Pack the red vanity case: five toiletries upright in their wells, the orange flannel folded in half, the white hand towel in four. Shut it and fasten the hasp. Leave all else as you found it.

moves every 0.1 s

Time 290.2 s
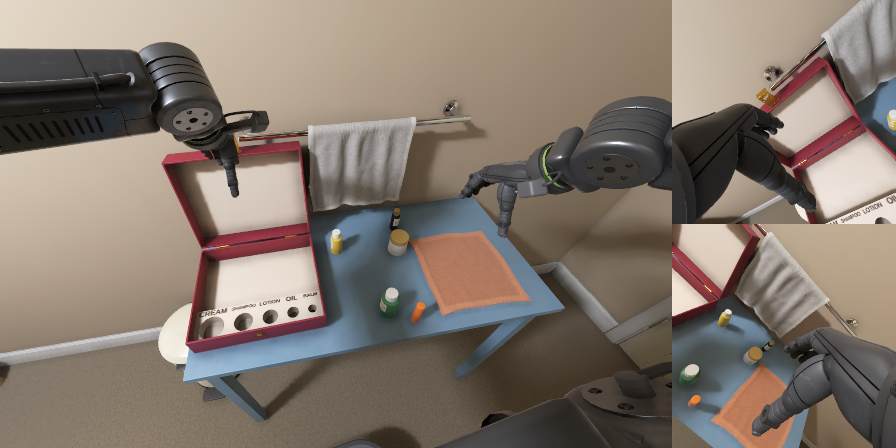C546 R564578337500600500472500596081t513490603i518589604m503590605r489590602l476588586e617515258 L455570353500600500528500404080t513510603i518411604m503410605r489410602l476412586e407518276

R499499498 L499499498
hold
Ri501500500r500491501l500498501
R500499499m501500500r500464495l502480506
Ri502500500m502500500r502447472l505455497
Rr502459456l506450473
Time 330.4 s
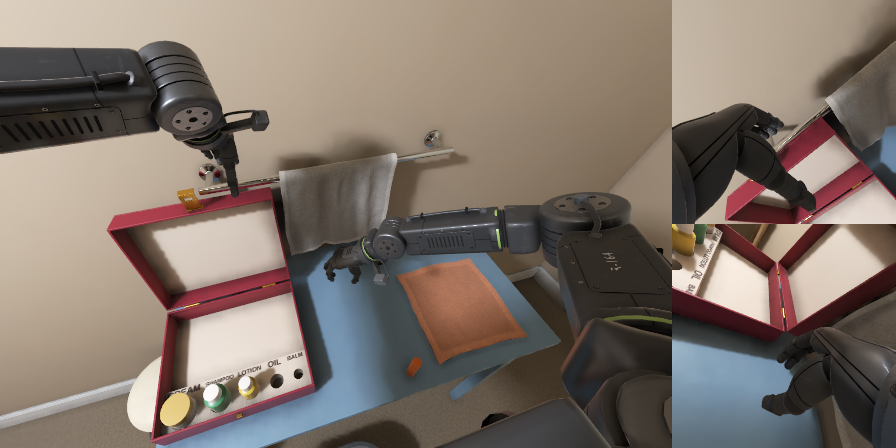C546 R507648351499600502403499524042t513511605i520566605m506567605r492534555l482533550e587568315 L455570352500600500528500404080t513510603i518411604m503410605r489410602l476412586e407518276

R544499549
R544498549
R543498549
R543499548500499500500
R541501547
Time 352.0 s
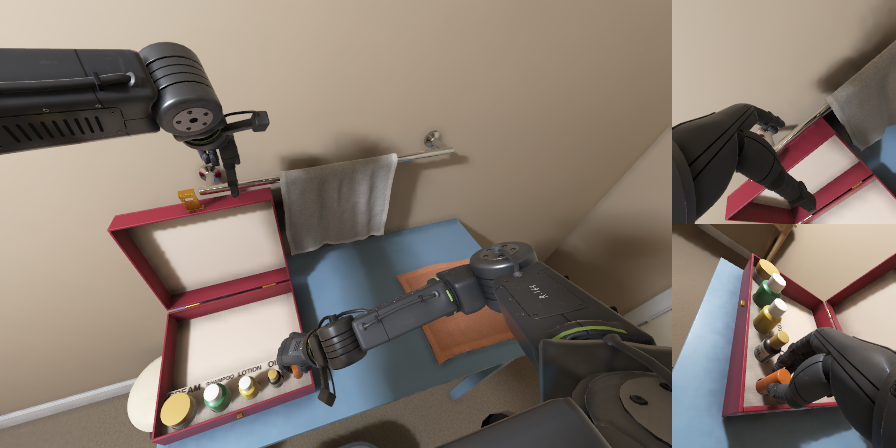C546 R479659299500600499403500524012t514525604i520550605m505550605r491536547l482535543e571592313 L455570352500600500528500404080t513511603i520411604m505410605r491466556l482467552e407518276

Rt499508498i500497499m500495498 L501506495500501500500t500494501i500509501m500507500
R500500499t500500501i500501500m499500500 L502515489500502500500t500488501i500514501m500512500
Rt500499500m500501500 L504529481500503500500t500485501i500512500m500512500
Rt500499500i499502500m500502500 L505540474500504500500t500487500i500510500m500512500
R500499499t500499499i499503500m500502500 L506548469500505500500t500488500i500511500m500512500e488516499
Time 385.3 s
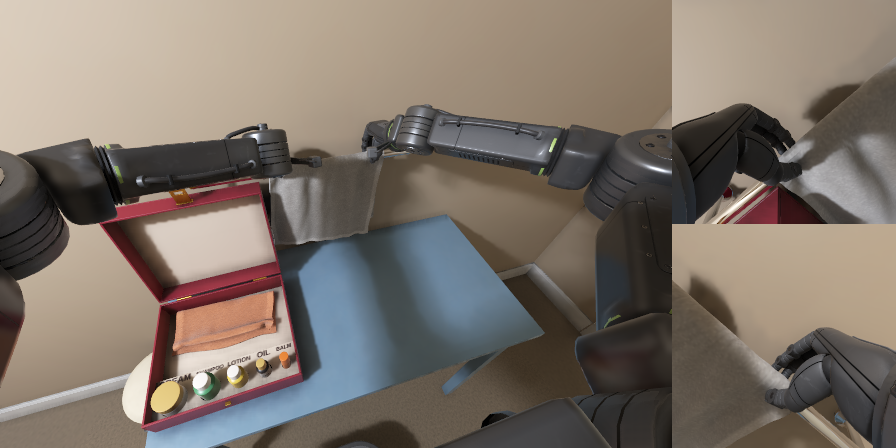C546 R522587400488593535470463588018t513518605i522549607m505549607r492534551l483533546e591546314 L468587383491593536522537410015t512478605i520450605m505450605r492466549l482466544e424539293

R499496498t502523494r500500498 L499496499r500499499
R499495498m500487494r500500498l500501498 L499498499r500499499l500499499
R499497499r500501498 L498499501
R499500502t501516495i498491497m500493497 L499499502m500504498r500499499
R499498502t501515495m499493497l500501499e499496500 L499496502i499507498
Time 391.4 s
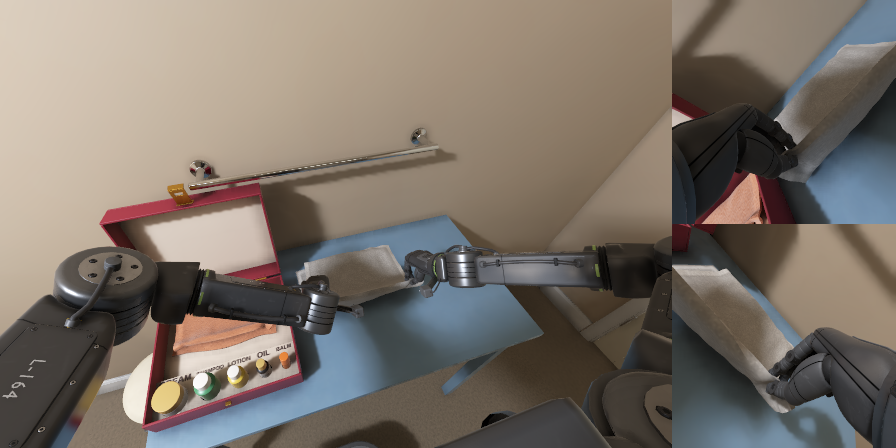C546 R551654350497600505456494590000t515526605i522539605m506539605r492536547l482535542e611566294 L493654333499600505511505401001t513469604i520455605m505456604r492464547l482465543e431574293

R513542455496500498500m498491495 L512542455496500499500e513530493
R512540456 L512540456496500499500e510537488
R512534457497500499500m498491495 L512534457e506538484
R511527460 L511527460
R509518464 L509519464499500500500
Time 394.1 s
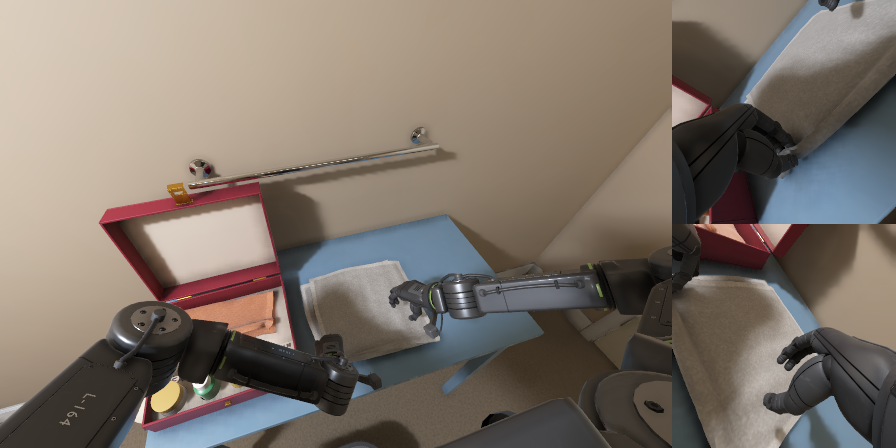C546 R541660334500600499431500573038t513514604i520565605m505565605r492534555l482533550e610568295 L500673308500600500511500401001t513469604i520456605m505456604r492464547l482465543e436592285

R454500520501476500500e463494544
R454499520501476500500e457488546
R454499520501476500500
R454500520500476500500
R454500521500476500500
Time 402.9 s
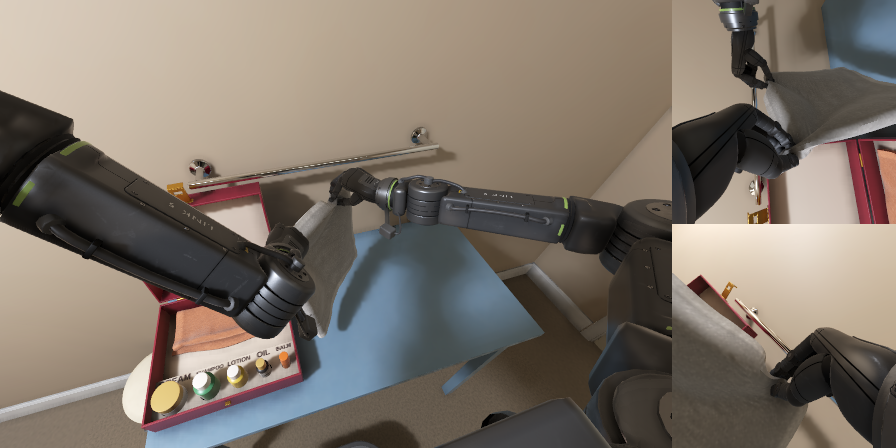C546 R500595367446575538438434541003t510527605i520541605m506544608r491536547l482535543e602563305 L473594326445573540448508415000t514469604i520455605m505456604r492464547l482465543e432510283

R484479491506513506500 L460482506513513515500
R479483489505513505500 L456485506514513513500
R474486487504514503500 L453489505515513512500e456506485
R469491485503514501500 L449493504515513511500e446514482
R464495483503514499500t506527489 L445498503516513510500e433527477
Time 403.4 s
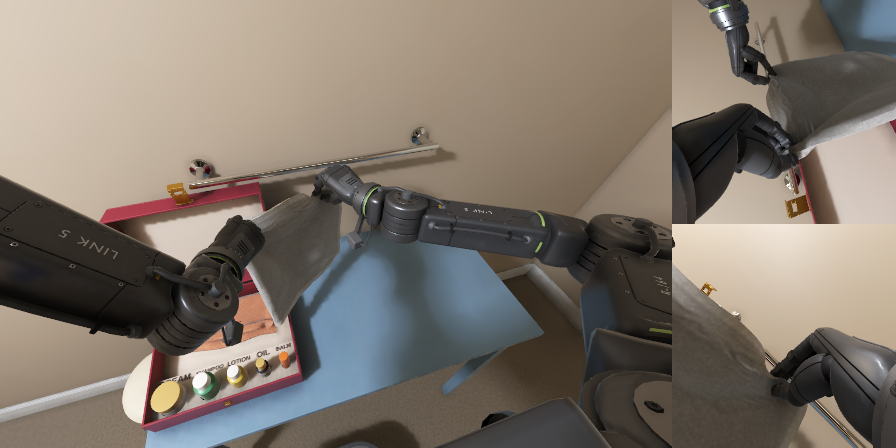C546 R490589363451569553450428548003t509527604i520541605m506544608r491536547l482535543e597572307 L454588330444552564431513429000t514469604i520455605m505456604r492464547l482465543e416509277

R460498481502513498500 L443501502516514509500e418544464
R459500480502513497500 L443503502517514508500e406562447
R457502481501513496500 L441504502517514507500e412570431
R456505482500513496500 L439505503518514508500e427570421
R455510485499513495500 L438507505518513508500e447566421
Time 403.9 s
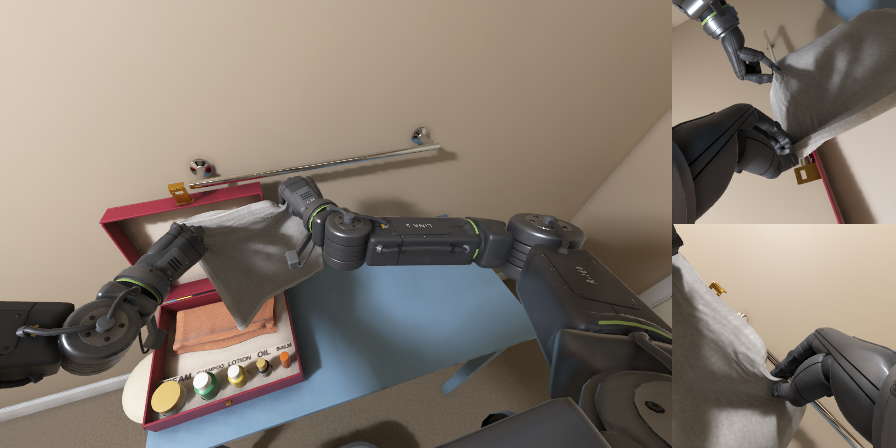C546 R474590356465571562456430556003t508527604i519540605m506544608r491536547l482535543e578580317 L431589332455529585416520449000t514468604i520455605m505456605r492464547l482465543e383531255

R455515489497512495500 L439510508518512508500e464562429
R455522495495510495500 L441513510517511507500e479554445
R455527499494508495500e459510505 L443515512515509506500e490544463
R457532503493506495500e445514496 L447517514514508505500e496534482
R460532505492506496500e449512493 L452517515512506504500e500526496
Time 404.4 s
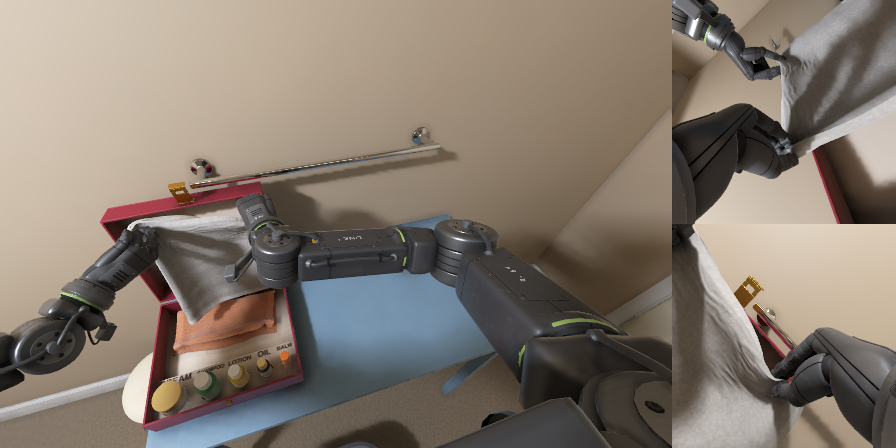C546 R455601355478577560459437566003t508526605i519540605m506544608r491536547l482535543e552586320 L408594338466504594409522466001t514468604i520454606m506455605r492464547l482465543e373553233

R466530505493505496500 L461515513510505503500e502520506
R475524505494503497500 L470511511508504502500e502513508
R486514503 L482505507
R496507502 L492500504503501501500
Li497511496
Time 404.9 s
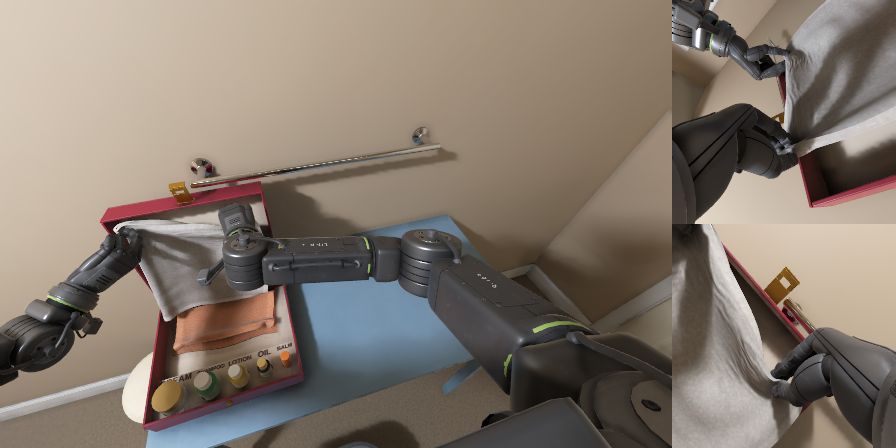C546 R446608356483582555460443572003t508526605i519540605m506544607r491536547l482535543e539589317 L398598341471495595406521472001t514468604i521454606m506455605r492464547l482465543e374558234

hold
hold
R503500501
hold
hold
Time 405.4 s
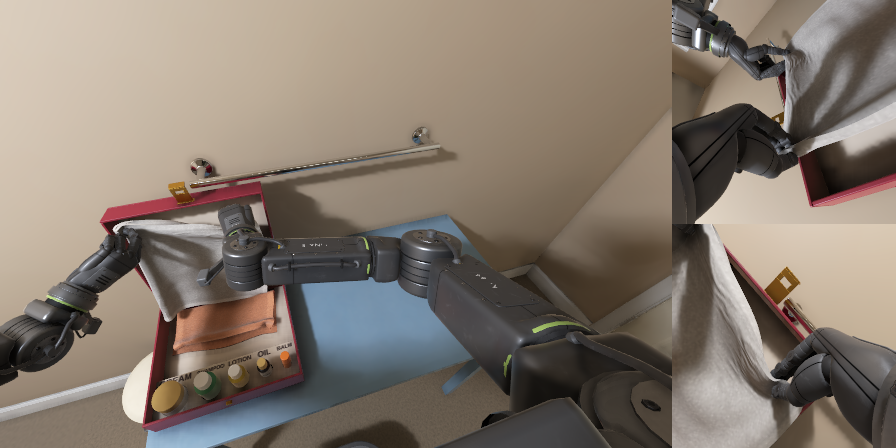C546 R445608356483582555460443572003t508526605i519540605m506544607r491536547l482535543e539589317 L398598341470495595406521472001t514468604i520454606m506455605r492464547l482465543e374558234

hold
hold
hold
R504500501500501500500
hold
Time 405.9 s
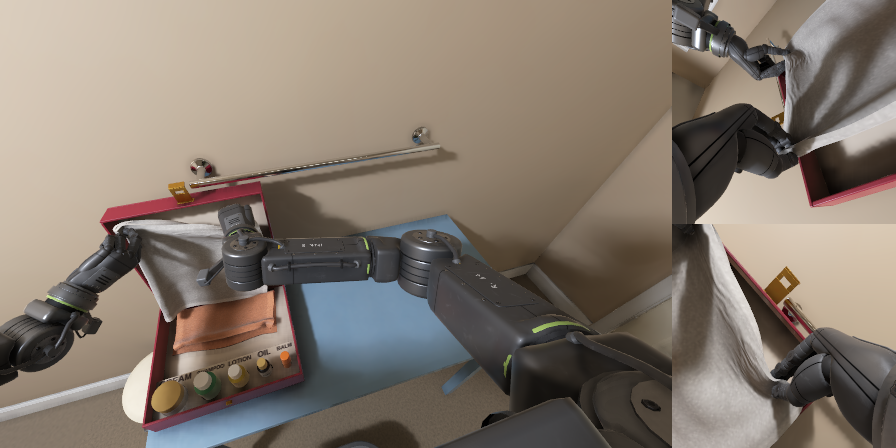C546 R445608356483582555460443572003t508526605i519540605m506544607r491536547l482535543e539589317 L398598341470495595406521472001t514468604i520454606m506455605r492464547l482465543e373558234

hold
hold
hold
Le501510498
Le501516494
L501497501e501520490
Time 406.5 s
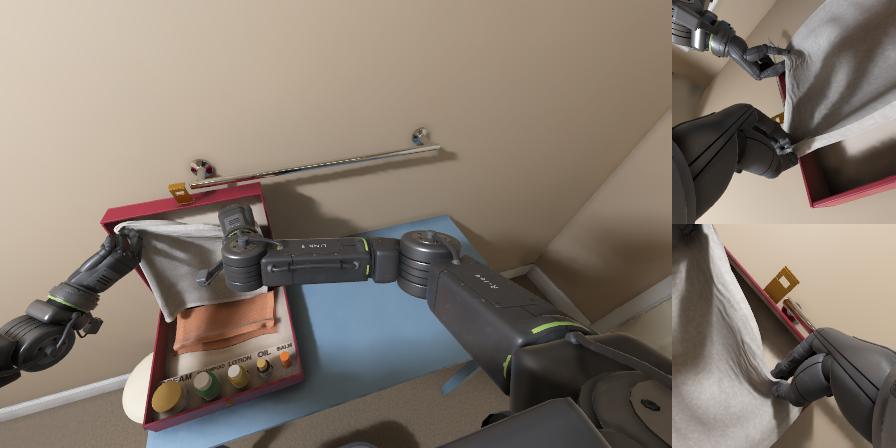C546 R445609356483582555460443572003t508526605i519540605m506544607r491536547l482535543e539589317 L398598341471495595406521472001t514468604i520454606m506455605r492464547l482465543e373561233

Le502521491
Le502519491
Le503520492
R504502501 L501499502e504521494
R504509502 L500510504500500498500e505521501
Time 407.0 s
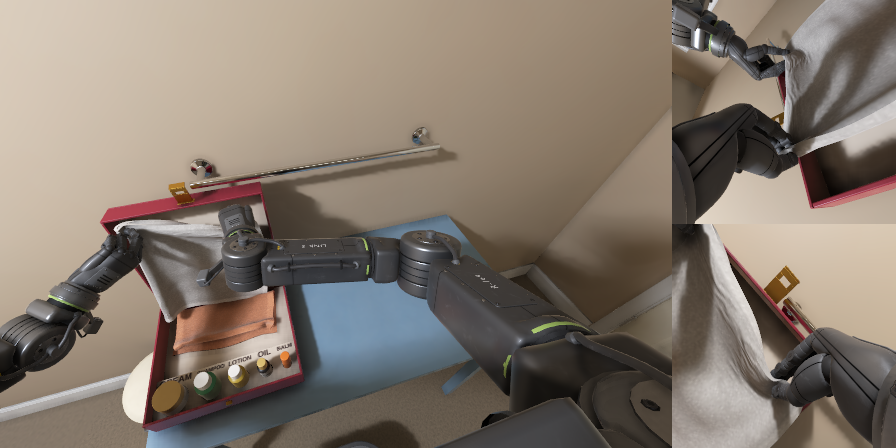C546 R445609356483582555460443572003t508526605i519540605m506544607r491536547l482535543e539589317 L398599341471495595406521472001t514468604i520454606m506455605r492464547l482465543e374568228

R505517501499500500500 L500521506499500497500
R506526498498500499500 L501531505495500496500
R508530492496500499500 L503534499491499495500
R510530483493500498500 L507532489485499494500
R512529474491500497500e508512494 L509528478481499492500
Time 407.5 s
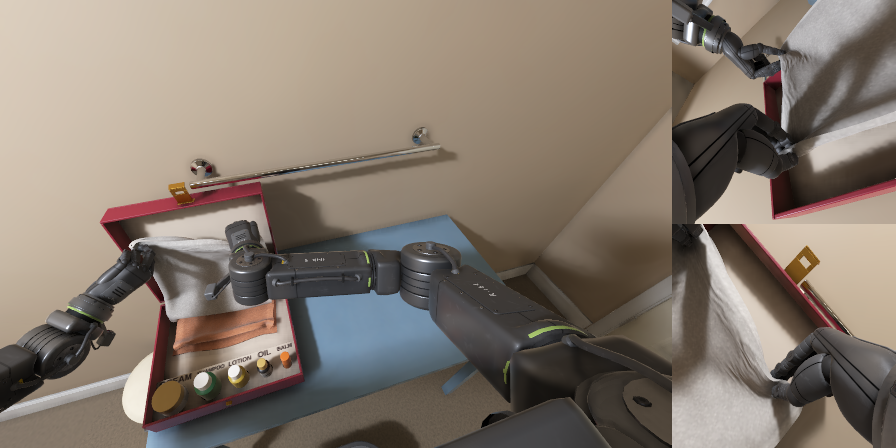C546 R447619354484584552460446574003t508526605i519540605m506543607r491536547l482535543e540593314 L398611341470505595407522470001t514468604i520454606m506455605r492464547l482465543e376574229

R514530466489500497500e509512493 L512526468478499491500
R516533461488500496500i496487494 L515529460477499490500
R517535457487500496500 L517532455477499490500
R517537455487499496500e511532475 L518534452477500490500
R517537454487499496500e511550454 L518534451477500490500
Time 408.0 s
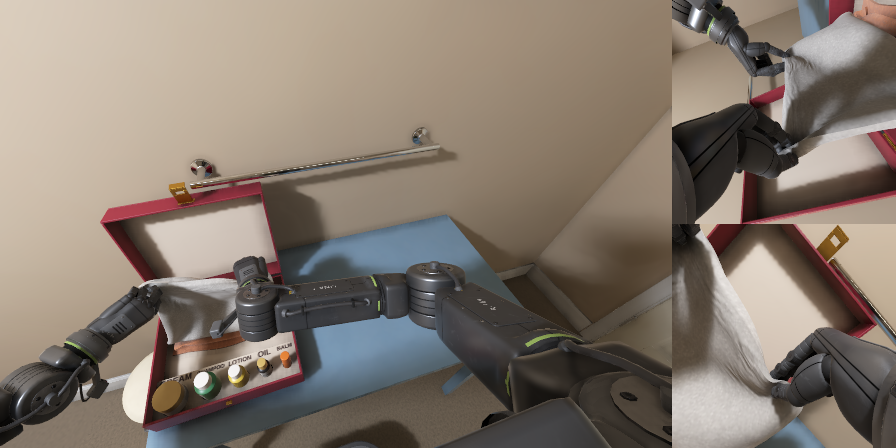C546 R452634336489593536457463583003t508526605i519539605m506543607r491536547l482535543e543601310 L404627322473541587411522461000t514468604i520454606m506455605r492464547l482465543e374569220

R518538454487500496500e511558439 L518535451477499490500
R518538454487500495500e508552434 L518535452477499490500
R516536459488500496500e506538443 L517534457477498489500
R510531477490500496500e503522464 L511530476478497488500
R503525497493500498500e498508485 L504526498479495487500
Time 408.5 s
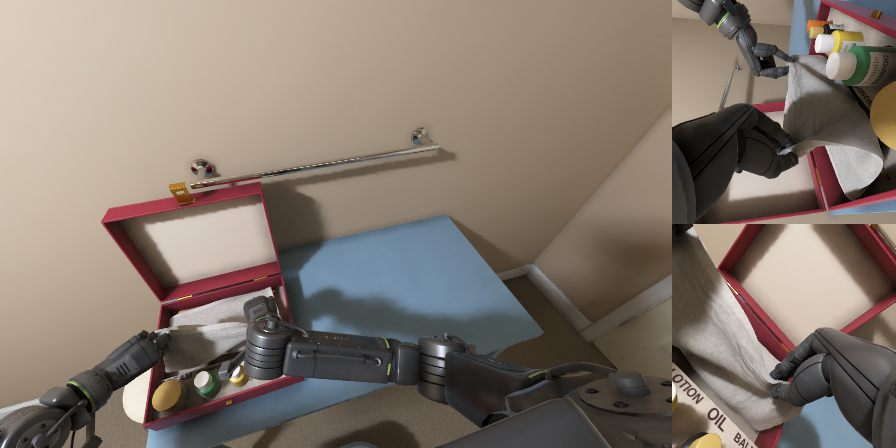C546 R458649320494598519455481587003t508525605i519539604m505543607r491536547l482535543e547620287 L409642305479570568415521452000t514468604i520454606m506455604r492464547l482465543e374567214

R496519520e492498503 L496521522480492486500
R491515534e488493512 L491518537481490486500
R489514540e485491515 L489518543483488486500
R489515539500500500500e483490514 L488520542484487487500
R490517536e483490512 L489523538485486488500
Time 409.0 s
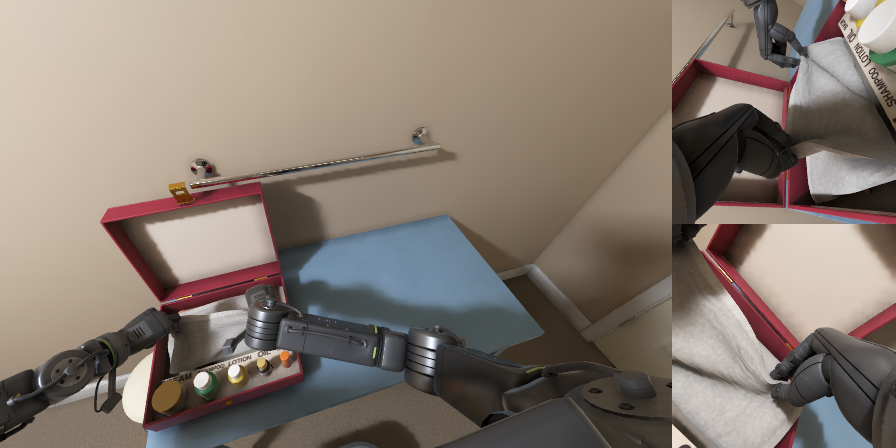C546 R454656331495599516455483588003t508525605i519539604m505543606r491536547l482535543e542618289 L406651317486587547426522436000t514468604i520455606m506455604r492464547l482465543e375572227

R491519533e483491510 L490527534486486489500
R493521529e483492508 L491529530487488491500
R494521526e483492507 L492529526489491493500
R495521522e484493506 L493527522492494495500
R496518519 L495523517494497497500
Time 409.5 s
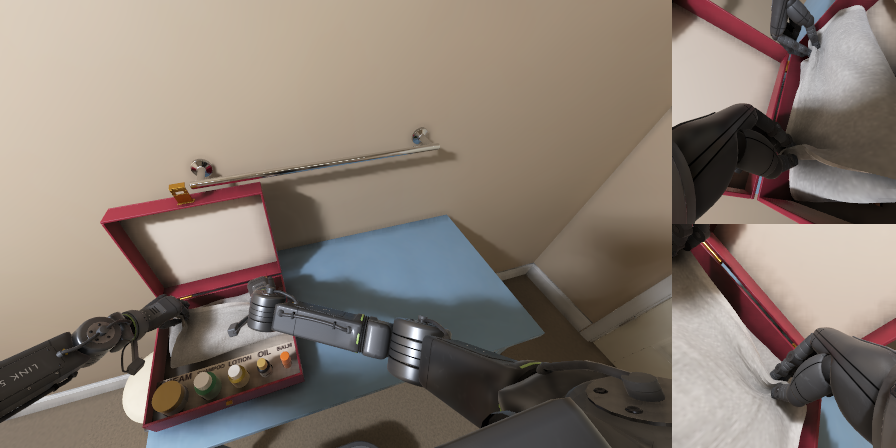C546 R450666343495599516455484588003t508525605i519539604m505543607r491536547l482535543e535615292 L402664330493596527440518422000t513468604i520455606m505456604r492464547l482465543e381580242

R497511512 L497515510
hold
hold
hold
hold
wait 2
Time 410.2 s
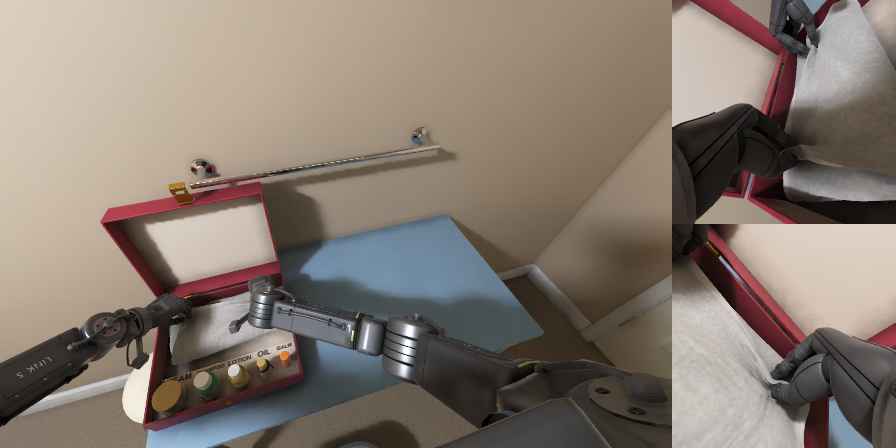C546 R450668346495599516455483588003t508525605i519539604m505543607r491536547l482535543e533614293 L402667332493597525441517421000t513468604i520455606m505456604r492464547l482465543e383584245

R502500501
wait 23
R498493499 L498493497
R495487497 L496487495
R490487496 L492487494
R488493495 L490493494
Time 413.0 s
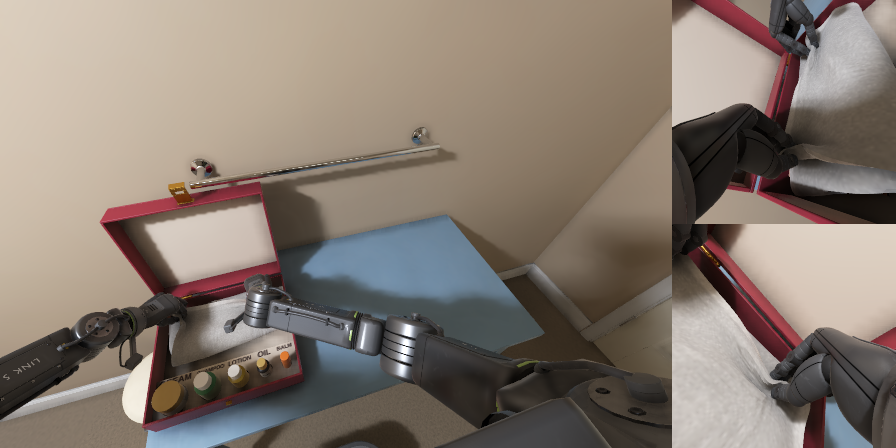C546 R447665345495599516455483588003t508525605i519539604m505543607r491536547l482535543e532614293 L400664331493596525441517421000t513468604i520455606m505456604r492464547l482465543e381581243

R488503497e486494502 L490503497
R491510498e487492505 L492510499
R495509500e491493506 L496510500
R499505501
hold
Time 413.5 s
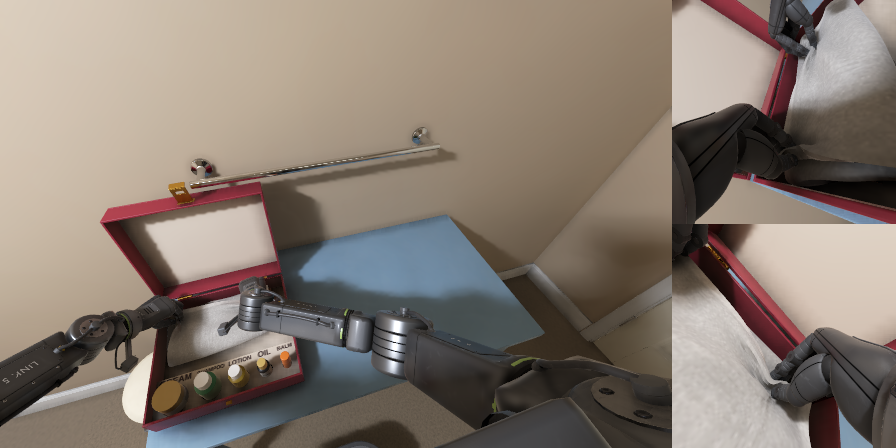C546 R444667344495598517455483588003t508525605i519539604m505543607r491536547l482535543e528612294 L397667331493597525441517421000t513468604i520455606m505456604r492464547l482465543e383585242

hold
hold
Rt507526491i497492496m499489493r500500501 Lt501485494i498508496m499506497
R501499499t506512496i501506501m500501497r500499503l500500502e499496504 L501499500t500496498i500499499m500497500r500502502l501502502
Rt505496500i502517502m501515500r500498507l501497504e500495506 L501498500t499508500i500488500m500488501r500501504l500501504
R501499500t506490500i502519501m502517500r500499505l501497505 Lt499513501i500487500m500486501r500501505l500501504
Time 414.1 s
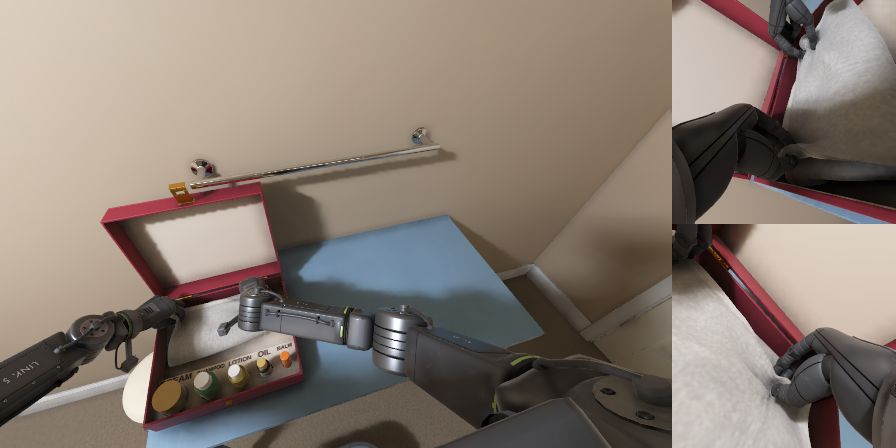C546 R444667344495598517455483588013t510525604i520551606m505552606r492534552l482533546e528611295 L397667331493596525441517421011t513472604i520448605m505448605r492465550l482466546e383585242

R501499500t505487500i500516499m501517499l500499504 Lt499514501i499487500m500488501l500501503
R501497499t503489500i500510499m500508499r500500502 L501496499t500507500i500494500m500495500l500500501
R502489497t502492500i500504500l500500501 L502487497t500502500i500498500r500500502l500500501
R503479496t502494500i500501500r500500502l500500501e508497508 L503475495501500500500l501500501
R507468494500499500500m500499500 L505464491505501502500r500500502
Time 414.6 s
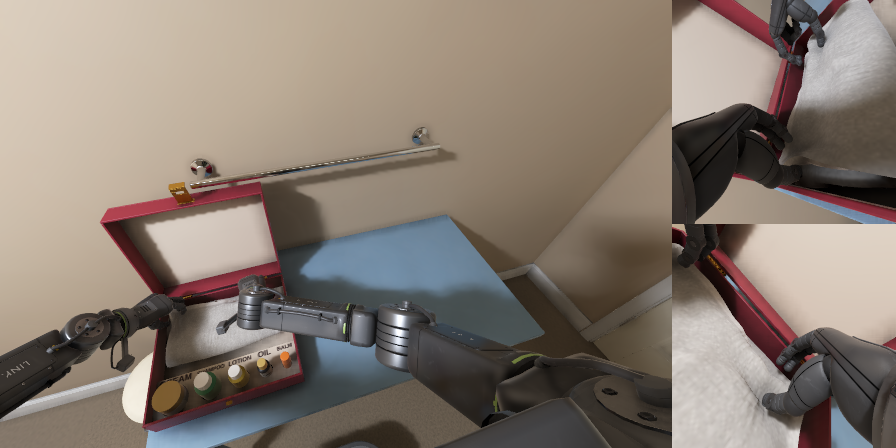C546 R445663344495599516455483588038t514512604i520563606m505563605r492534555l482533549e530610296 L397662330493596526441517421028t512481605i520440605m505440605r492466554l482467548e381581241

R513461493500497500500t500499500r500500501 L507458488509501504500l500500501
R526458494499493501500t499503500 L510460485515502506500l500500502
R538458494499488501500t498504500 L511465484519502508500r500501501
R547459495499485501500 L512470484521503509500
R551460494499483501500t499502500 L513470485522502509500
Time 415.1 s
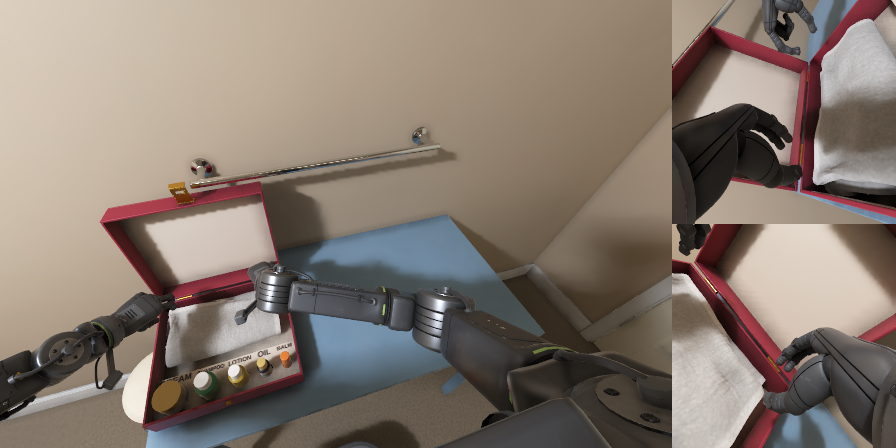C546 R457646341492599515444483581035t513515604i519563605m505562605r492534555l482533550e546609303 L400647325485587548436528428028t512481605i520440605m505440605r492467555l482467550e375572231

R553460495499483501500 L513467486523501508500
R553461495499483501500 L513462487524500506500
R551462495500483501500 L513453491523497503500
R548464495500484501500 L513444495522494499500
R540470496499487501500 L512438500519490494500
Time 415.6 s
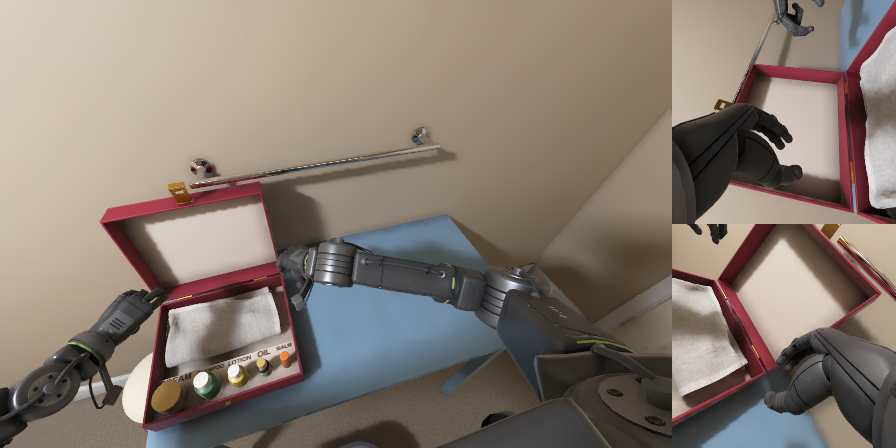C546 R477631339487598512427482566034t512516604i519563605m505562605r492534555l482533550e573600307 L405628322478566572437547438028t512481605i520440605m505440605r492467556l482467550e374569219

R531477497499490500500 L510437504516488491500
R519486498 L507446505512489490500
L505457505509492492500
L503474503506495495500
R501499500
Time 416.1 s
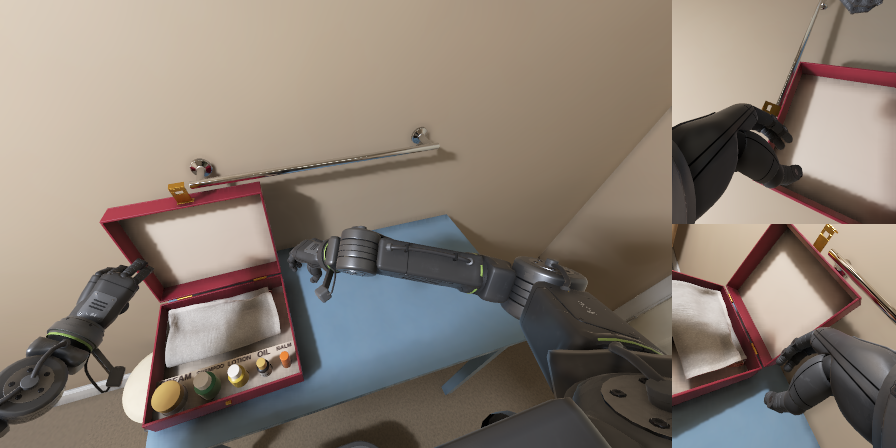C546 R483626338486598511422483561034t512516604i519563605m505562605r492534555l482533550e582594307 L407609324476558578451562439028t512481605i520440605m505440605r492467556l482467550e373565216

hold
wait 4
L502499499
R502500500 L502499500
hold
hold
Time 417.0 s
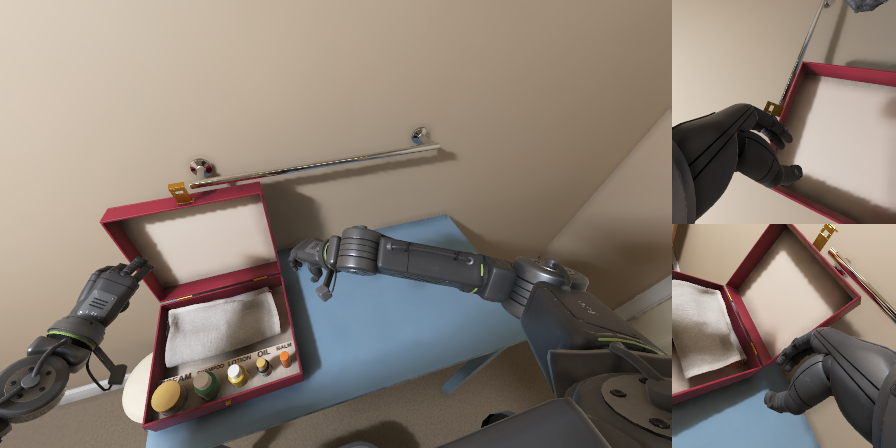C546 R484626339486599511422483561034t512516604i519563605m505562605r492534555l482533550e582594307 L407609324475557578452563439028t512481605i520440605m505440605r492467556l482467550e373565216

hold
R501499499
hold
B499500500
B491496501
B478489503
B464482504
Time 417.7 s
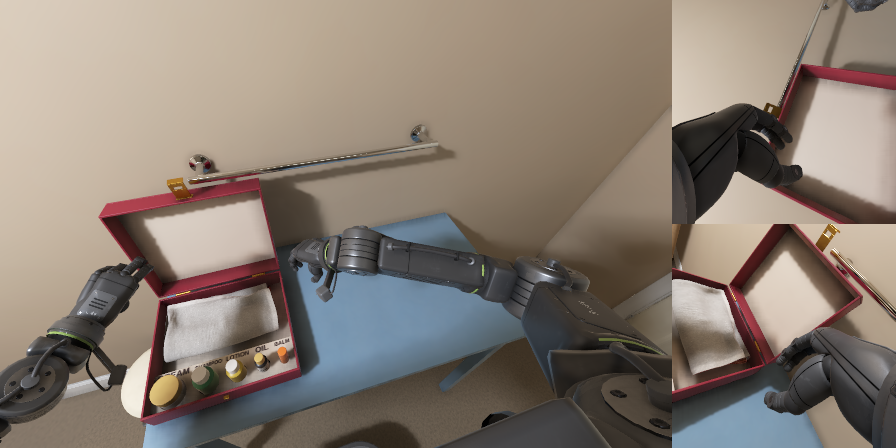C546 R485626338487599510422483561034t512516604i519563605m505562605r492534555l482533550e583593306 L408609323476558578452563439028t512481605i520440605m505440605r492467556l482467550e374565216

B457478505
B457478505
B465483504
B479490502
hold
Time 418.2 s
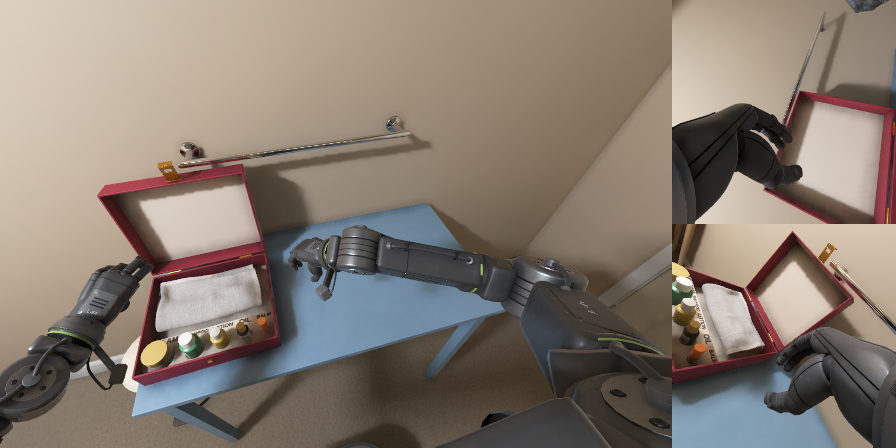C545 R483626340486598511422482561034t512516604i519563605m505562605r492534555l482533550e580594309 L406608325475557579452563439028t512481605i520440605m505440605r492467556l482467550e371566219

hold
hold
L501499499
hold
hold
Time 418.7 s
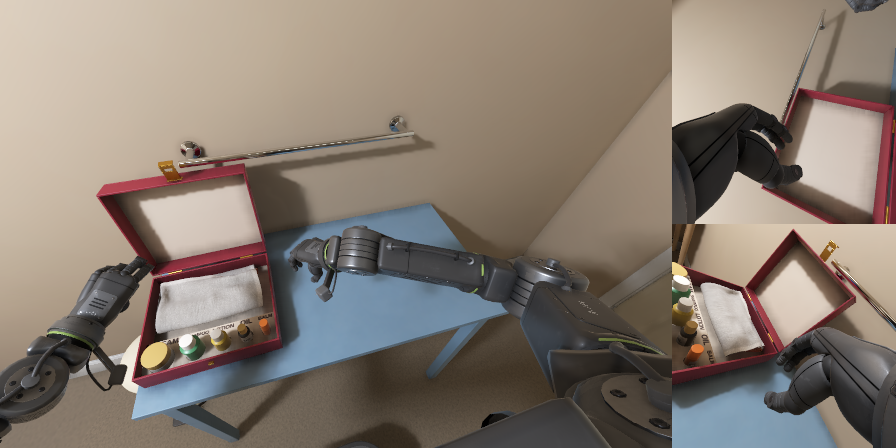C546 R484626339486598511422483561034t512516604i519563605m505562605r492534555l482533550e582594307 L407608324475557578452563439028t512481605i520440605m505440605r492467556l482467550e373565216

hold
hold
hold
hold
hold
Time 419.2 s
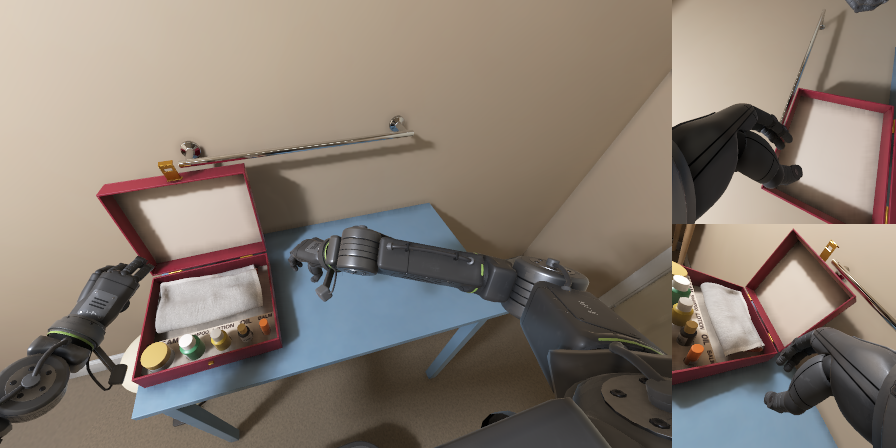C546 R484626339486599511422483561034t512516604i519563605m505562605r492534555l482533550e582594307 L407609324475557578452563439028t512481605i520440605m505440605r492467556l482467550e373565216

L502494505498498498500t500503500i500498500m500497500
L502488513495495495500
L502480523491492492500i500498500
L503475529488490490500
L504472532487489488500
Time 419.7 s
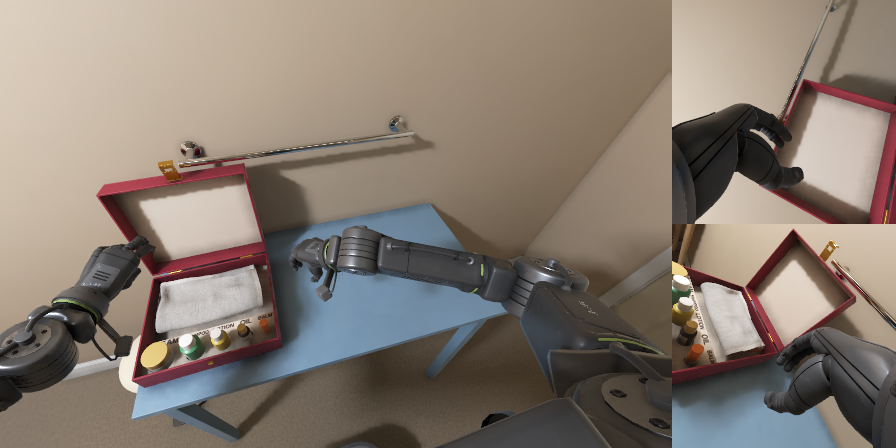C546 R484626339486599511422483561034t512516604i519563605m505562605r492534555l482533550e582594307 L407603332474567570464560429034t512484605i520438605m505437605r492467556l482467550e373565221

L504470534486488487500
L504470534485488486500
L504470535485488486500
L504470535485488487500e507481547
L504470535485488487500e510480548
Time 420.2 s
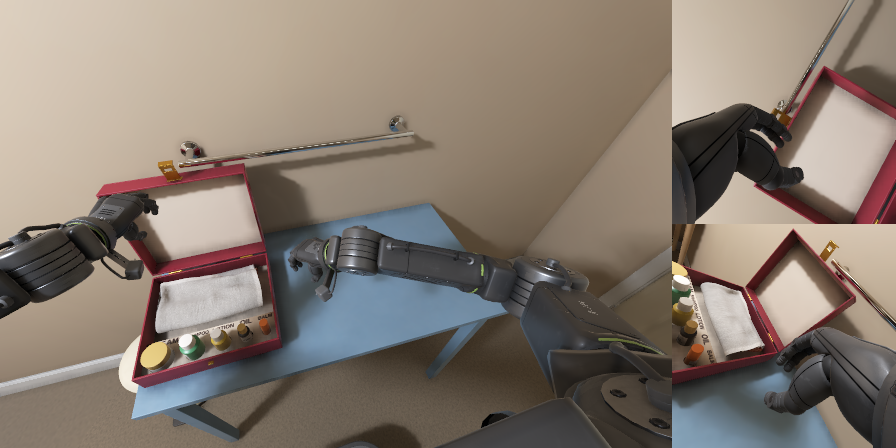C546 R484626339486599511422483561034t512516604i519563605m505562605r492534555l482533550e582594307 L409591346479584549488548413034t512484605i520438605m505437605r492467556l482467550e374561238

L504469535485488487500
L503470536485488486500
L502470539486488487500
L501472543486488487500
L498477548488489489500
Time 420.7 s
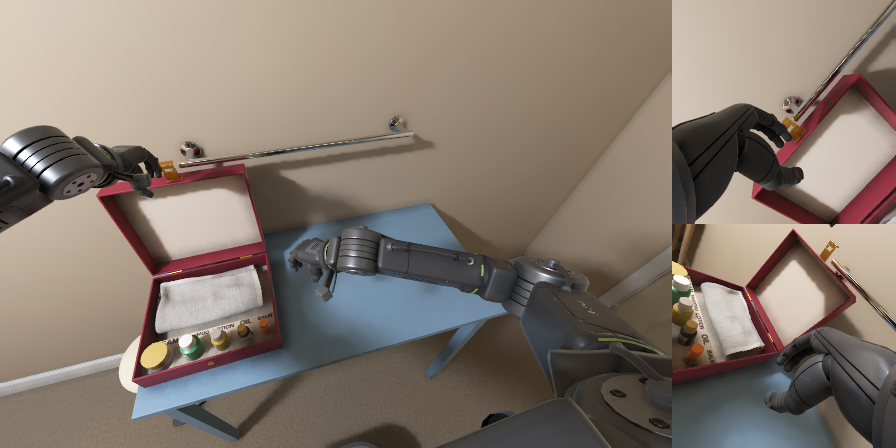C546 R484626339486599511422483561034t512516604i519563605m505562605r492534555l482533550e582594307 L409580362489596527512528405034t512484605i520438605m505437605r492467556l482467550e381553258

L495484550491492491500
L492492545495495495500
L492499535
L494502521
hold
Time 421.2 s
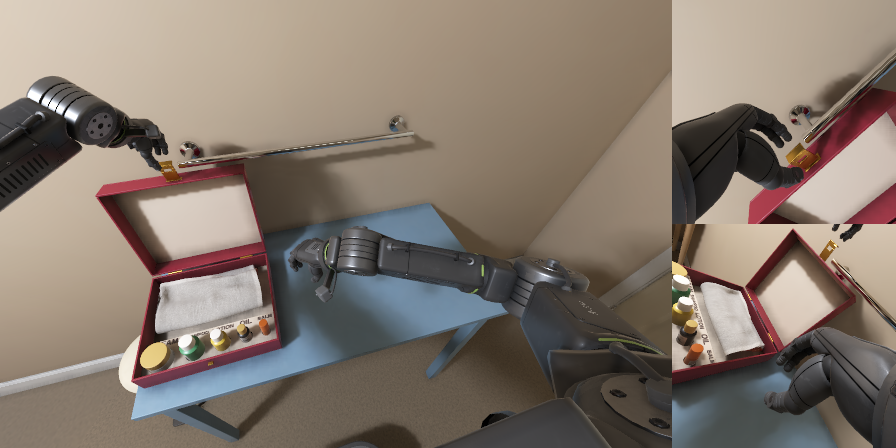C546 R484626338486599511422483561034t512516604i519563605m505562605r492534555l482533550e582594306 L407577378495598519519520404034t512484605i520438605m505437605r492467556l482467550e393550274

hold
L499500499
hold
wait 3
L499499498
hold
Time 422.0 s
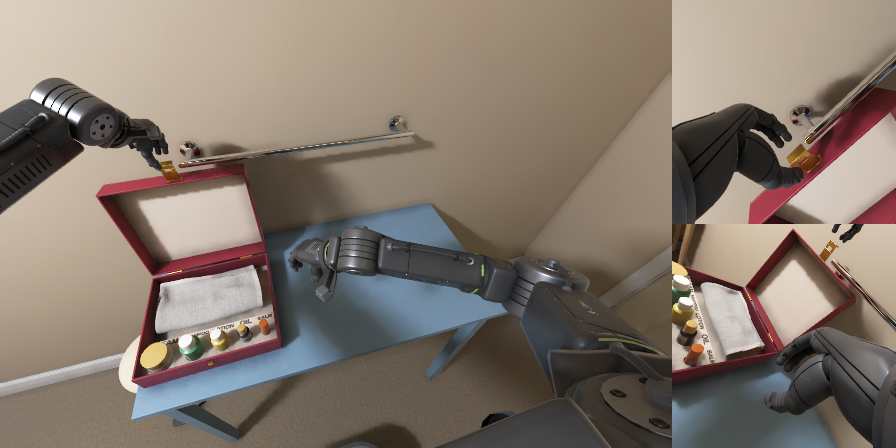C546 R484626338486599510422483561034t512516604i519563605m505562605r492534555l482533550e582594306 L407577378494598520519521404034t512484605i520438605m505437605r492467556l482467550e393550274

hold
hold
hold
L500507500t500498500i500501500e502501502
L499515502t501492499i500503500m500503500r500499499l500500499e503503504
L498524504t500497500i500502500m500502500r500499500l501500500
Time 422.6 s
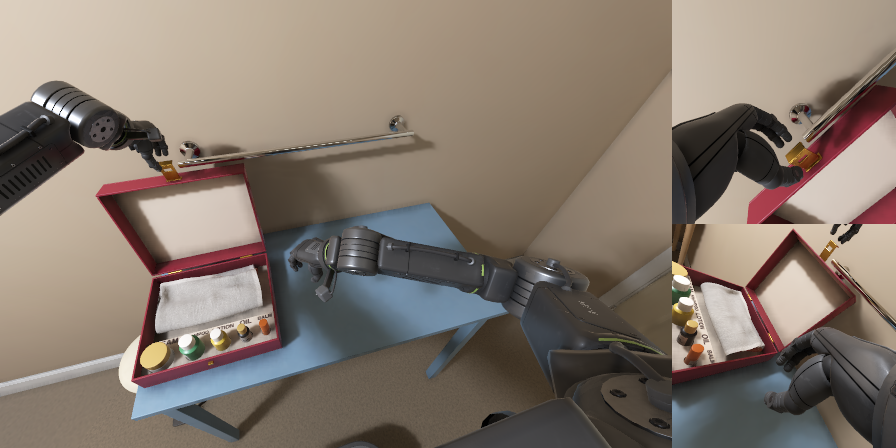C546 R484626338486599510422483561034t512516604i519563605m505562605r492534555l482533550e582594306 L406579379494598520519521404030t513481604i520439605m505438605r492466555l482467550e393550274

L498528505t500496500i500502500m500502500
L498527505t500502500
L498522504
L499514502t500502500
hold
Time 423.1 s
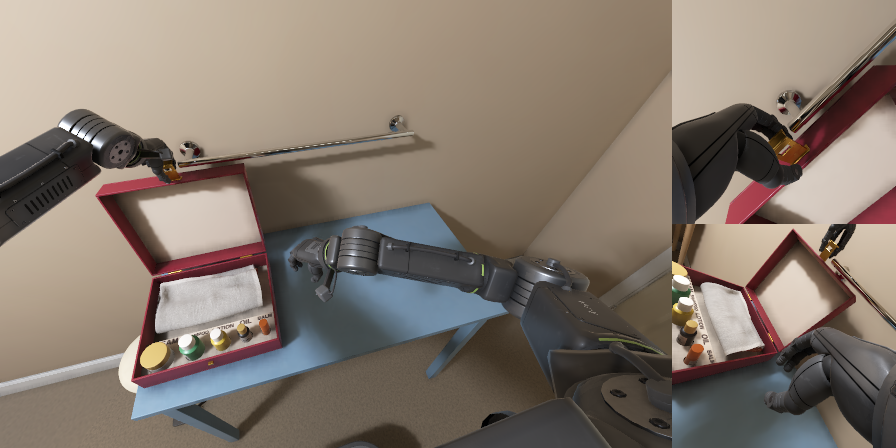C546 R484626338486599511422483561034t512516604i519563605m505562605r492534555l482533550e582594306 L405589381494598520519521404028t513481604i520441605m505440605r492466555l483467550e395555276

hold
hold
hold
R497504497499497498500t500504500i500495500m500495500 L502499494501500500500t500495500i500505500m500505500
R494510495497495495500 L504498489502500501500
R490516492495491492500t500504500i500495500m500495500 L506498481504500501500i500505500m500505500
